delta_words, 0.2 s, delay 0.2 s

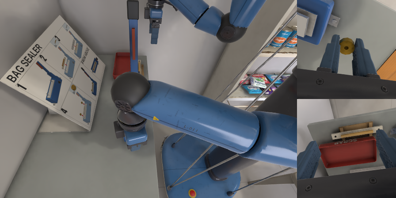R 39 318 673, -1 100 0, 6 0 -100, 94. L -22 420 187, 0 100 0, 28 0 -96, 25. Base. Camera 518, 4 76 65, 100 -5 0

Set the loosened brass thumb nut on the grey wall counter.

R right 0 L right 1 down 52 near 21 cw 29 close 24 B500500500
